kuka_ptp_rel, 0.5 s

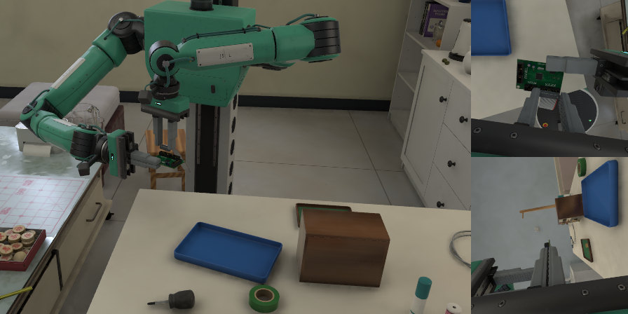R joints 50 28 -58 94 -55 27 -157, 633 66 158, 20 98 1, 1 1 -100, 1. L joints 110 26 -105 95 107 -82 48, 592 77 198, 1 0 -100, -30 -95 -1, 29. Torso joints 546. Camera 1651 480 717, -88 -19 -44, -23 97 5

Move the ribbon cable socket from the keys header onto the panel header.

R: GRIP(0.5)
L: PTP_REL {A1 -1.73, A2 1.64, A3 2.24, A4 -1.15, A5 -1.67, A6 -1.80, A7 -30.11}
L: GRIP(0.0)
